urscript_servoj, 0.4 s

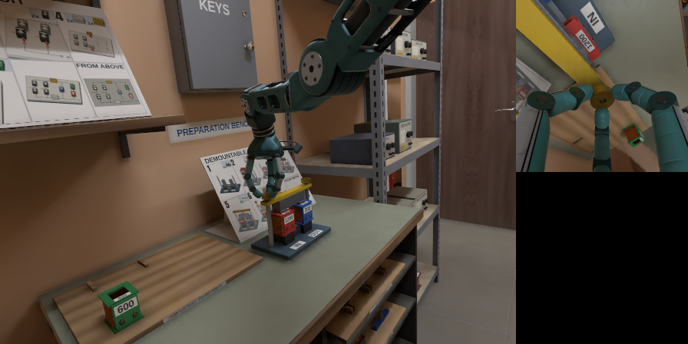R joints 21 49 43 -19 -76 -129, 592 -199 997, -8 25 -96, -33 91 26, 25, tips 0 -21 153, 19 11 152, -18 10 152. Torso joints 829. Base. Camera 126 383 1203, 63 -75 -20, -78 -62 -11
servoj([0.3640, 0.8524, 0.7504, -0.3272, -1.3190, -2.2456])
rq_move(211)
set_thumb([0.000, -0.021, 0.153])
set_index([0.019, 0.011, 0.152])
set_middle([-0.018, 0.010, 0.152])
set_torso([0.829])
set_base([0.000, 0.000, 0.0000])

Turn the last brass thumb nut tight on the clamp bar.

servoj([0.3583, 0.9049, 0.6375, -0.4150, -1.6595, -1.3162])
rq_move(239)
set_thumb([0.000, -0.008, 0.148])
set_index([0.007, 0.004, 0.146])
set_middle([-0.007, 0.004, 0.147])
set_base([0.000, 0.000, -0.0001])
